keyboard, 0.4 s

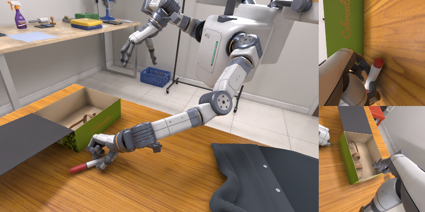R -53 239 699, 0 100 0, -94 0 -35, 96, tips 15 -12 123, 21 106 124, 4 106 125, -13 107 122, -28 104 102. L -166 489 420, -56 76 -33, 51 0 -86, 4, tips 18 -33 106, 19 -59 108, 6 -43 65, -10 -40 58, -21 -39 53. Camera 492, 4 52 85, 100 -8 0

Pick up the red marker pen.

L> d5 r48 w19 i3 q3 l1 x4 middle 0 -1 -2 little 0 -1 -1
